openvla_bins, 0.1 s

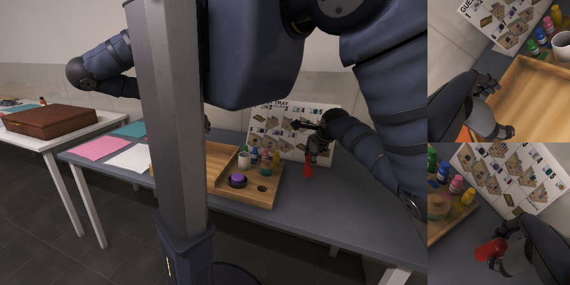R 365 66 763, 3 90 44, 23 -43 87, 28, tips 15 23 124, 24 66 125, 7 66 125, -10 42 56, -22 42 51. L -65 -43 948, 2 90 44, -76 30 -58, 72, tips 15 -3 124, 21 -90 125, 4 -90 125, -13 -91 122, -27 -92 108. Base. Camera 534, -2 -90 -43

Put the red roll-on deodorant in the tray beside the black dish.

111 130 125 128 121 124 36 128 128 128 128 128 128 128 128 128 128 128 128 128 128 128 128 128 128 128 128 128 192 128 128 128 128 128 128 128 128 128 128 128 128 128 128 128 128 128 128
